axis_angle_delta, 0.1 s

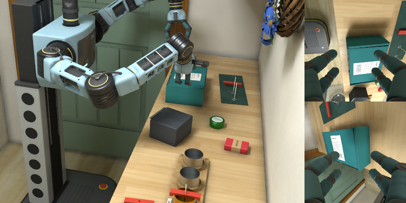R 533 -35 171, 7 66 -75, -7 -74 -67, 53, tips 19 -35 131, 19 34 131, -19 34 131, -19 -35 131. L 444 306 191, 17 -20 -96, 98 3 17, 62, tips 19 39 131, 19 -39 131, -19 -39 131, -19 39 131. Base. Camera 673 -1438 785, -17 87 -47, 98 21 5

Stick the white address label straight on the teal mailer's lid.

right position: -1.8 -1.8 1.3; rotation: -0.01 0.60 0.80 0.2; gripper: 5.5; thumb: 0.0 0.0 0.0; index: 0.0 0.1 0.0; middle: 0.0 0.1 0.0; ring: 0.0 -0.1 0.0
left position: 0.0 0.0 0.0; gripper: 6.2; thumb: 0.0 0.0 0.0; index: 0.0 -0.1 0.0; middle: 0.0 -0.1 0.0; ring: 0.0 0.0 0.0
base: 0.0 0.0 0.0
